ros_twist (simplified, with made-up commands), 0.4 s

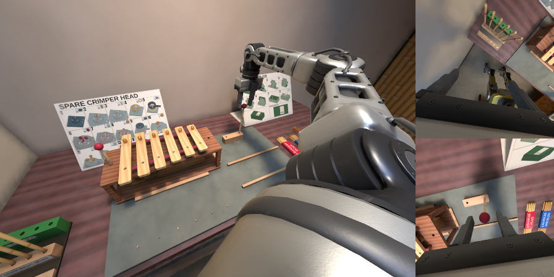R 396 -617 223, 0 0 -100, -38 -92 0, 50. L 371 291 454, 0 0 -100, 0 -100 0, 110. Base. Head -46 40. Camera 99 -61 521, 53 -55 -64, -72 -70 0

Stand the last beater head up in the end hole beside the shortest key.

right_twist: {linear: {x: 0.000, y: 0.000, z: -0.019}, angular: {x: 0.00, y: 0.00, z: 0.00}}
right_gripper: {position: 0.050}
left_twist: {linear: {x: 0.000, y: 0.000, z: 0.000}, angular: {x: 0.00, y: 0.00, z: 0.00}}
left_gripper: {position: 0.110}
cmd_vel: {linear: {x: 0.000, y: 0.000}, angular: {z: 0.000}}
head: {pan: 0.00, tilt: 0.00}
